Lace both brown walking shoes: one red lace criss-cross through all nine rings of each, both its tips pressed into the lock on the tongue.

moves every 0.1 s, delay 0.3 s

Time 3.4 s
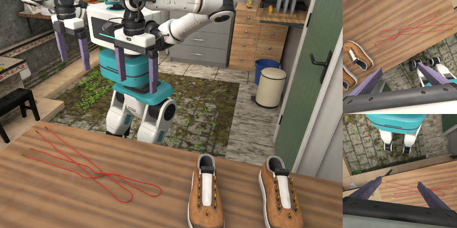C533 R409602495500600500579500439128e359548549 L473602453500600500421500562128e540545485

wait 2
L499501499499500501500
L497502497499500502500
L495503495498500503500
L493503493497500504500e502500502
L492504491496500505500e503500503
L490504489495500506500e505502503
L487505487494500508500e506505502
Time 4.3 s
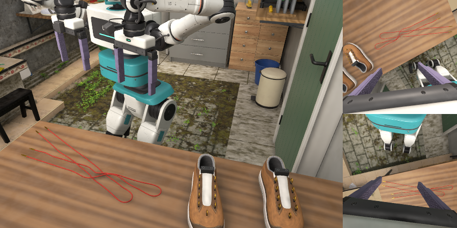C533 R409602495500600500579500439128e359548549 L471604451497600497421499562128e541546485

L485504485493500509500e507506503
L483503484492500510500e507506503
L481503484491501511500e508507503
L479501483490502513500e509508503
L477499483490502514500e509508504
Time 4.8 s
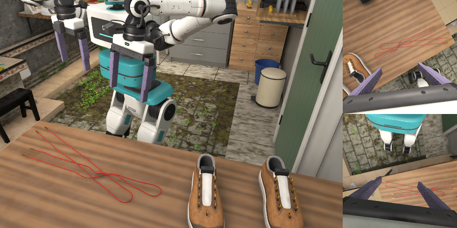C533 R409602495500600500579500439128e359548549 L465606444483598487422495562128e543547486

L475497484490503515500e509509504
L473494485489504516500e509511503
L471490487488505517500e509512502
L470486490487505518500e508513502
L468482493487506519500e508513502
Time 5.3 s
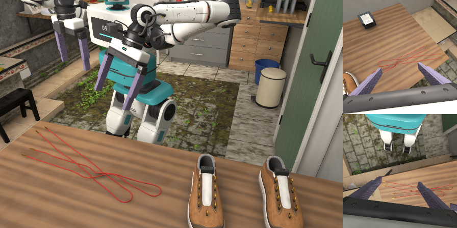C533 R409602495500600500579500439128e359548549 L452606435459586471427488567128e547551488

L467478498487508520500e508513502
L467474504487509521500e508514502
L467470511487509522500e507515501
L470465516487510523500e507515501
L477459515487509524500e508515502
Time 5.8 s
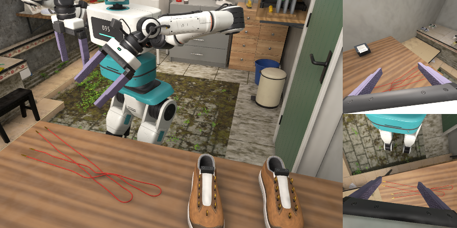C533 R409602495500600500579500439128e359548549 L435596431429558461442482579128e551557489

L490460507489505522500e508514504
L500466500492502519500e507512505
L504471500493502516500
L504477506494505513500e506513504
L503481512495508512500e505509504
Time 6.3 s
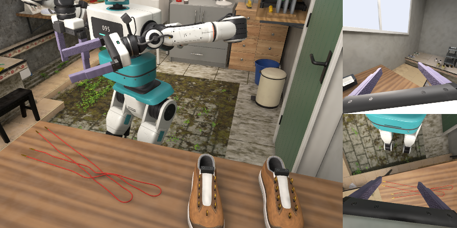C533 R409602495500600500579500439128e359548549 L424577437408515463461481590128e555565490

L502487519496510509500e504511503
L500492525497512507500e503514501
L500500531497514504500e503512502
L499508535498516501500e503513501
L499516537499517498500e501513499
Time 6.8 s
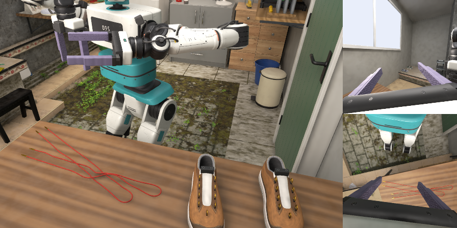C533 R409602495500600500579500439128e359548549 L426566444403491476478483596128e558572493

L500524538499517495500e501513499
L502531538500517492500e500510499
L503537537500517489500e499510497
L502537536498518487500e496512491
L497529536494520488500e489513480
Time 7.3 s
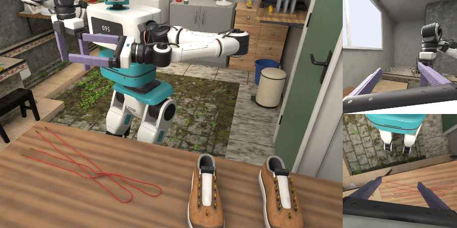C533 R409602495500600500579500439128e359548549 L425574463400493506507485599128e560579493

L493521534489521489500e481510470
L492518530486521489500
L493519522484519487500
Re499500500 L495522514483516485500e473494471
L497523506482513484500e474487475
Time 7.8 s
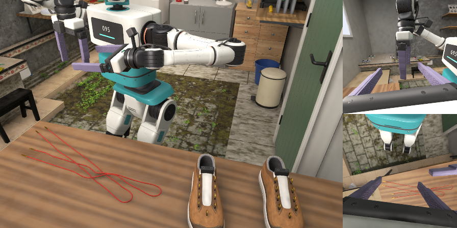C533 R409602495500600500579500439128e359548549 L424590483410517540539491592128e555585486

L500525500479511482500e473482477
L500523491480507483500e474482481
L502518484481504484500e476481485
L504514480481502484500e477478488
L507513479481500483500e480475492
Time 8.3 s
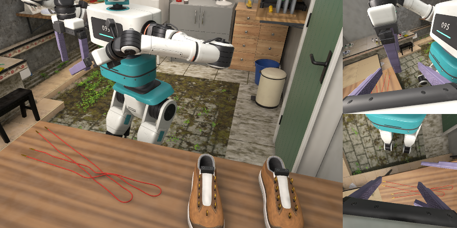C533 R409602495500600500579500439128e359548549 L423602487432555549561504579128e541581471

L515516480483499481500e483477495
L524519482486497479500e487482497
L530519485489496479500e490484499
L532516487490496480500e493484501
L530512487491496481500e494485501
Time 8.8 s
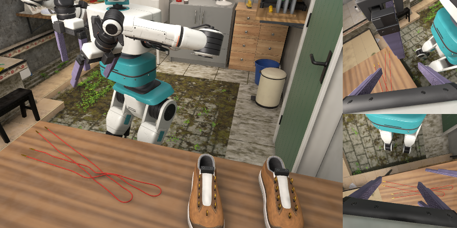C533 R409602495500600500579500439128e359548549 L428610476457587526565509576128e530570465

L527508487491496484500e493488501
L523505488492496487500e495490501
L520503490494496489500e496492501
L516501492495497491500e496493501
L511501494496498494500e497495501
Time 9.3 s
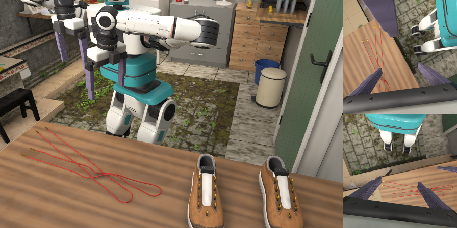C533 R409602495500600500579500439128e359548549 L444617469488599508560501580128e526562465

L507500496497499496500
hold
hold
hold
B500500498
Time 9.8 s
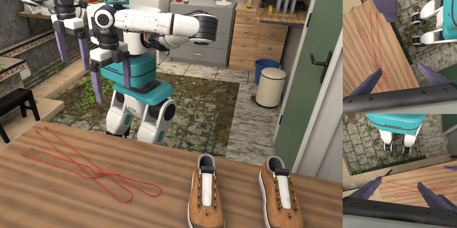C533 R409602495500600500579500439128e359548549 L450618465500600500556500583128e525559466

B500500492
B499500484
B498500477
B498500470
B498500462
R499500500 L499500500 B498500456
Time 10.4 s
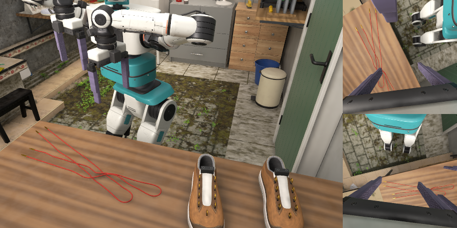C533 R407602496500600500577500437128e358548552 L448618465500600500558500581128e522559464

B498500450
B497500444
B497500438
R500500501 L499500500 B496500434
B496501430
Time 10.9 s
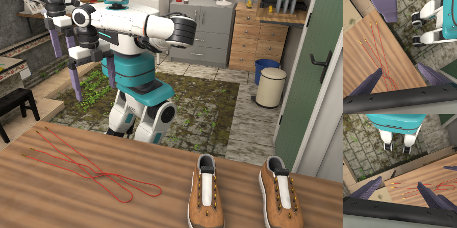C533 R396602505500600500567500426128e356548567 L432618468500600500570500572128e505559456

B496501426
R500500500 B496500422
B496500420
B496500418
B496500417
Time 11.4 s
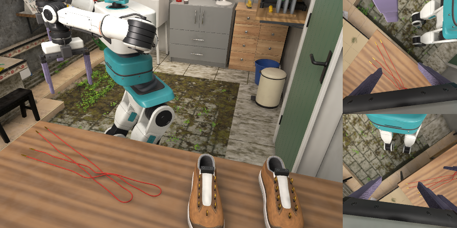C533 R381602523500600500546500411128e358548593 L406618479500600500586500552128e474559448

B495500416
B495501417
B496501418
B496500419
B496500421
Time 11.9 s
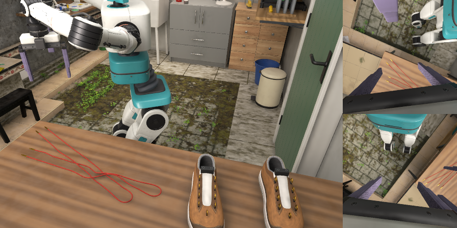C533 R369602550500600500517500401128e369548624 L379618500500600500597500523128e434559450

B496500424
B496501428
B496500432
B497500437
B497500442
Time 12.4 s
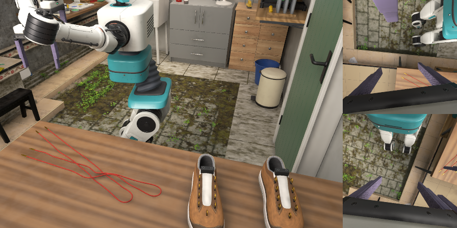C533 R366602578500600500486500401128e388548648 L361618527500600500600500492128e398559463

B497500448
L501500499 B498500454
B498500460
B498500466
R500500499 B498500474
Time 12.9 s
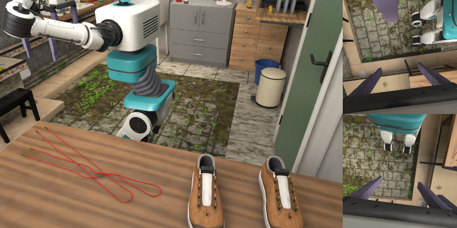C533 R370602599500600500464500407128e407548663 L352618551500600500595500470128e374559479

L500500499 B499500482
B500500489
R499500499 B499500495
B494500499
B484500501
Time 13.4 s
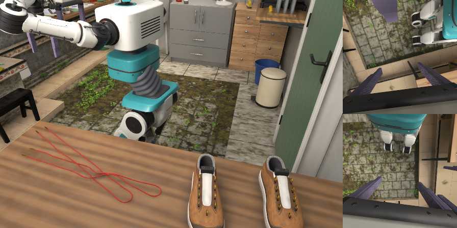C533 R374602609500600500453500412128e418548668 L351618563500600500591500459128e364559490

B473500500
B463500500
B455500500
B447500500
B441500500
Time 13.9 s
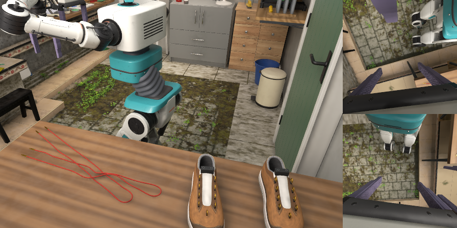C533 R379603606500600500452500412128e424548665 L356618561500600500591500458128e369559487

B437500500
B434500500
B433500500
B434500500
B437500500
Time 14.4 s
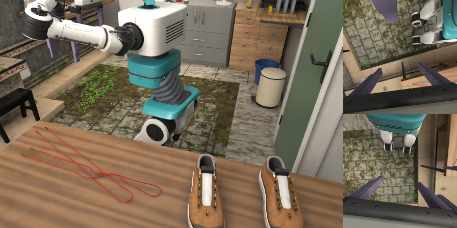C533 R405602592500600500452500412128e450548651 L382618547500600500591500458128e395559473

B440500500
B446500500
B453500500
B462500500
B471500500
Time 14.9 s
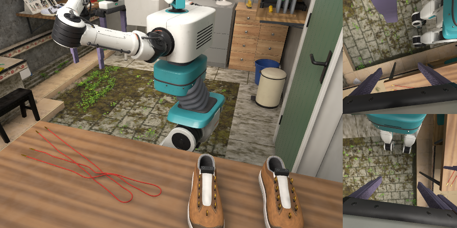C533 R436602575500600500452500412128e481548634 L413618530500600500591500458128e426559456

B481500500
B491500500
B498500502
B501500507
B501500513
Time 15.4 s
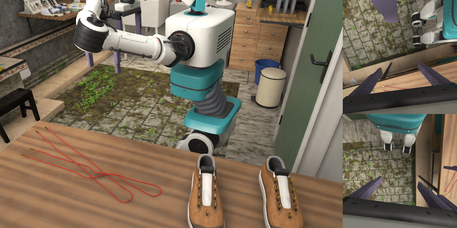C533 R453602566500600500452500412128e498548624 L430618520500600500591500458128e443559447

B501500519
B501500524
L500500499 B501500529
B501500535
B502501540
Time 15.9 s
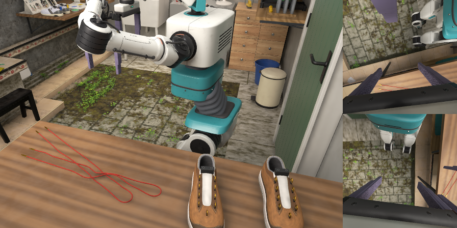C533 R452602563500600500455500410128e495548623 L431618517500600500592500461128e446559443

B503501545
B503500550
R500500499 B503500555
B503500559
L500500499500499500500 B503500563
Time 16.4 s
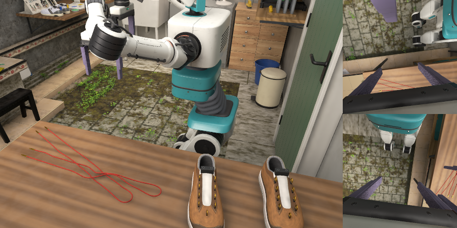C533 R448602550500600500468500405128e482548616 L433618501500600500597500474128e459559431

B503500566
B504500570
B504500573
B504500576
L501500500 B504501579
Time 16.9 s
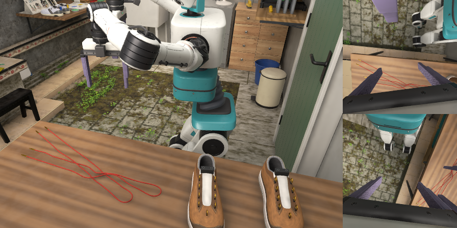C533 R446602529500600500491500400128e464548601 L443618478500600500600500498128e484559416

B504501581
B504500582
B504500583
B505500585
B505500586
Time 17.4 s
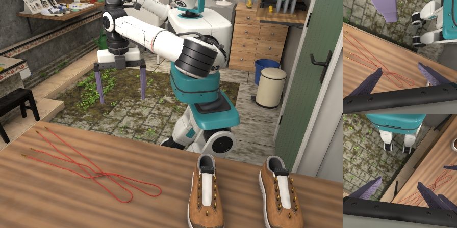C533 R450602502500600500520500402128e447548576 L462618453500600500596500527128e519559405

B505501585
B504501585
B504500585
B504500584
L500500500 B505500582
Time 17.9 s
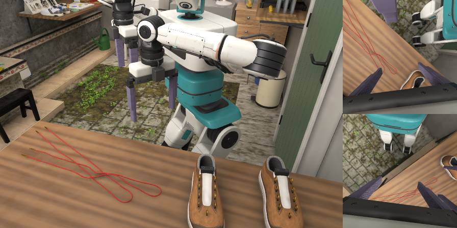C533 R463602476500600500550500413128e437548545 L490618433500600500583500556128e560559405

B505500580
B504500579
B504501576
B504501573
B504500570
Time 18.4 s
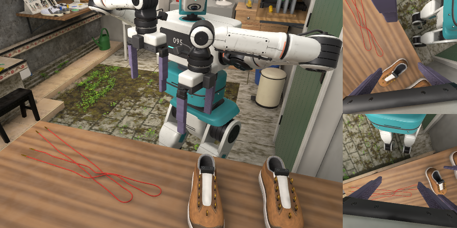C533 R484602455500600500574500433128e437548513 L523618423500600500561500579128e597559418

B503500567
B503500563
B503500559
B503500554
L499500500 B503500550
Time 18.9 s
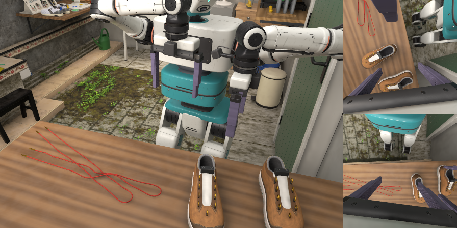C533 R506602443500600500590500456128e446548486 L552618423500600500537500593128e626559439

B503500545
B502500540
R499500500 B502500535
B501500529
B501500524
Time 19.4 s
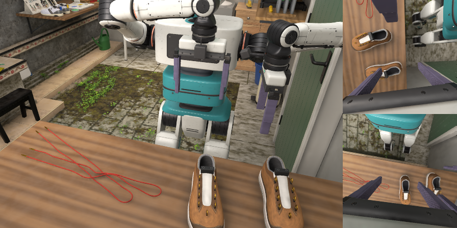C533 R524602439500600500597500475128e456548468 L574618428500600500518500598128e642559458

L499500500 B501500518
B501500513
L499500499 B500500507
R499500500 L500500499500501500500
L500500500
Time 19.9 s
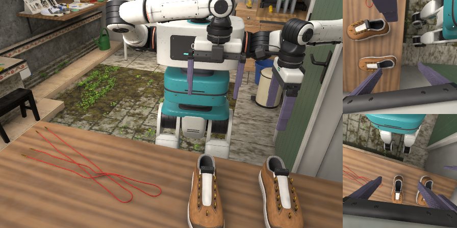C533 R534602438500600500599500485128e463548460 L584618432500600500507500600128e649559469

hold
hold
hold
R494501500500505500500 L493501497
R485502501500513500500 L484503492500500501460
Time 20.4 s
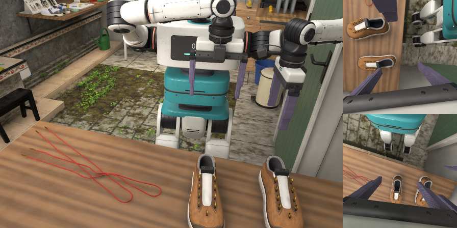C533 R534602438500600500599500487128e463548459 L585618432500600500507500600128e649559470

R472503501500524500500 L471506485500500503460
R461504502500534500500 L459508479500501504460
R452506502500541500500 L450510474500501505500
R448507502500544500500e453495520 L446512472500501505460
R447508503501545500500e455495524 L445514472500501505460
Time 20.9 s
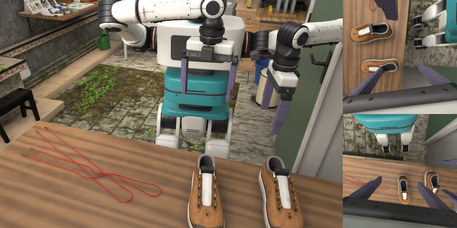C533 R526603438500600500592500461128e457548460 L576620428497600500507500600128e645557466

R447508503501545500460 L445515472500500506460
R447508502500546500460 L447516472499500506462
R448508502500546500460 L450517473499501505500
R448509503501545501500 L458518478499501504500e465509483
R447509503501545501460 L468518483499500504500e474509488
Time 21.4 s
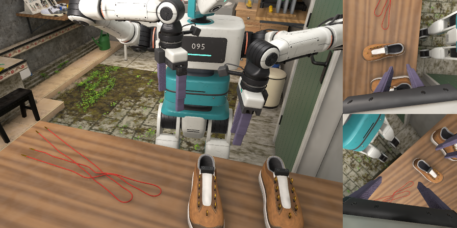C533 R497608439501600500532500405128e432546471 L547627413489599502509499600036e623555448

R448510503500546501460 L481515489e485508493
R448510503500546501460 L491511494
R447511502500545500461e475511531 L497506497499500501500
R447511502500545500500e478512530 L499502499
R448512502500546501500e481514528
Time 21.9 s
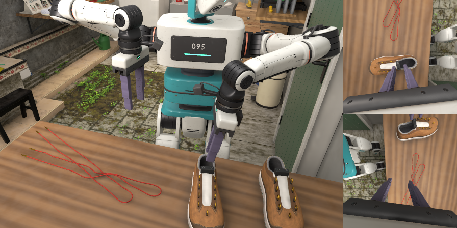C533 R469613441500600500448500414049e412550487 L530636404484599502510500600028e606560439

R448514502501546501500e483517526
R447514502500545501500e485518525
R447514503500545501500e487518523
R447515503500546501500e489517521
R447517502500546501500
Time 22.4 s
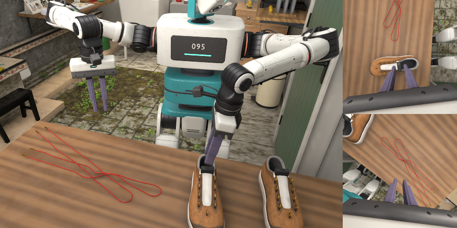C533 R440620442501600500401501484020e400558503 L529637403483598501510500600028e606561439

R448519502500545501500
R448521502500545501500
R447522502500545501500
R447523502500546500500
R447527502500546500500e497516504
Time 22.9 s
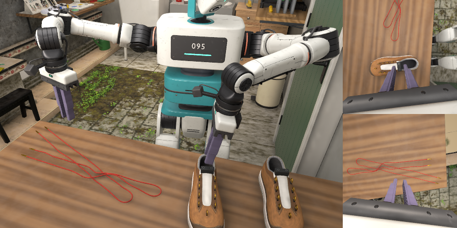C533 R411629443501600500424501565020e394568515 L529637403483598501510500600028e606561439

R448532502500545501500
R451538502500542501500
R456542501500537501500
R469542500500527501500
R481537500500517502500
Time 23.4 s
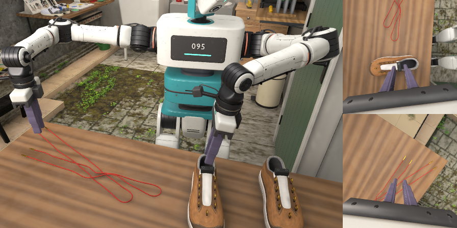C533 R383644444501600500499500600020e392577519 L529637403483598501510500600028e606561439

R490527499499509501500
R495517499499504501500
R498507499
R500502499
R500500499500500500500
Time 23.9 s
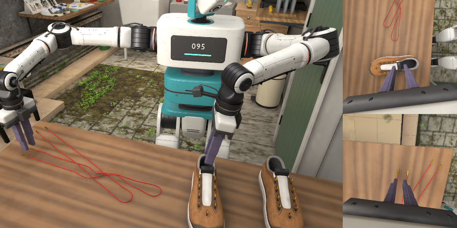C533 R370663445501600500537499593020e392580515 L529637403483599501510500600028e606561439

hold
hold
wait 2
R497504499500499500496 L500505499
R493508498500498500500 L500511498
R492513497500498500500 L500516497
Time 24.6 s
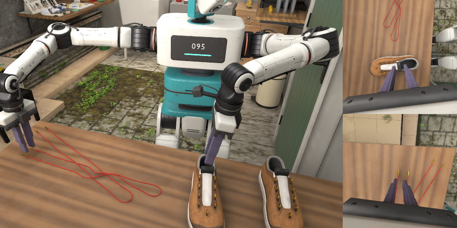C533 R370664445500600500537500593020e392580514 L529637403483599501510500600028e606561439

R494516498 L500518498500499500500
R496515499499499500500 L500517499
R498513500e499508499 L500514500
R499509500e499508500 L500510500
R500506500 L500506499
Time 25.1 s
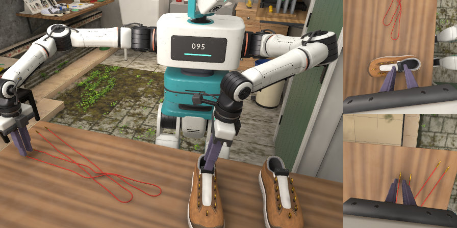C533 R367670444500600500535500594016e393581511 L529643402483599501509500600028e605564438

hold
R500501500
R500501500500500500490 L500500500500500500472
hold
hold
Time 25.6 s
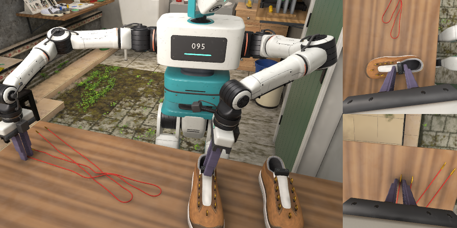C533 R366674443500600500535500594016e393584510 L529648402483598501509500600028e605566437

hold
R500501500
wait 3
R502493500500499500500 L499497501
R505483498500497500500 L498494504
R511469495500492501500 L493490511500501500500
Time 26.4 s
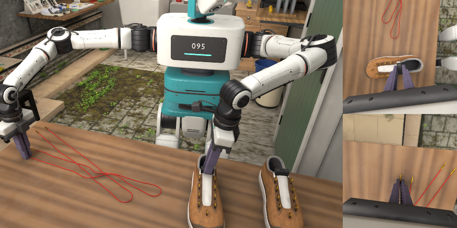C533 R366674443500600500535500594005e393584510 L529648402483598501509500600016e605566437

R519458493500486501500 L488488517
R530455489499479501500 L485489523499502501500
R541458485499472502500 L483494527
R549465482499466502500 L483499527500502500500
R554472480498462502500 L484503524
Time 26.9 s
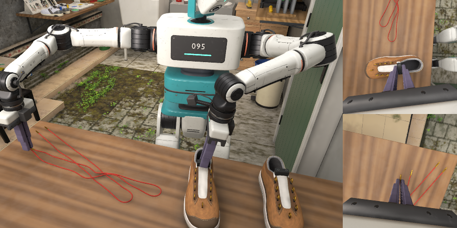C533 R373659441499600499519501598005e393581513 L526645408483599502510500600016e604564437

R556479478497460501500 L487506518
R558483478497459500500e505489483 L492507513499501501500
R560486478497459500500e507487479 L496506508
R560488478497459500500e509487475 L498504504
R560492478497458499500
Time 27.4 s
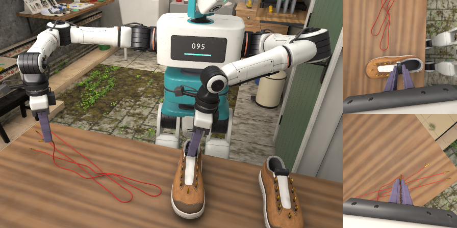C533 R401643431497600493453505588005e393577511 L517646420483599502512500599016e600562437

R560495478497457498500 L500501500500500500512
R560498477497458498500
R560500477497458498500
R560502477497458497500
R560503477497457496500e526499461
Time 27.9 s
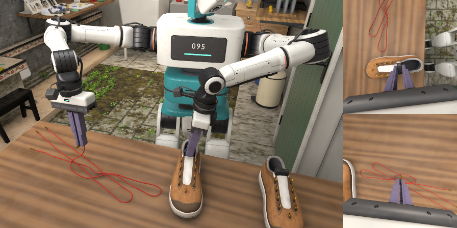C533 R433638419505599489404508527005e399571497 L517648422483598502513500599016e599562437

R560505477498457496500
R560507477498458496500
R559510477499459496500 L500498500
R558513478499459496500 L500494500
R556517479499460496500 L500489500
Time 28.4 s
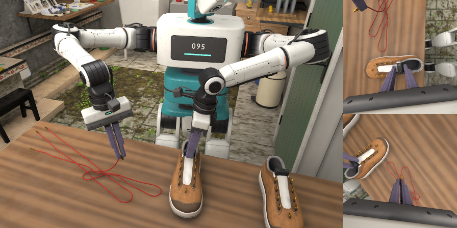C533 R467640406518598495415513449005e412571476 L517648422483598502513500599028e599562437

R551521480499463497500 L500486500
R540523484500471498500 L500486498
R529523489500480499500 L501488495501500500500
R516519493499488499500 L501488487503500501500
R508513496499494499500 L501489478504500503496
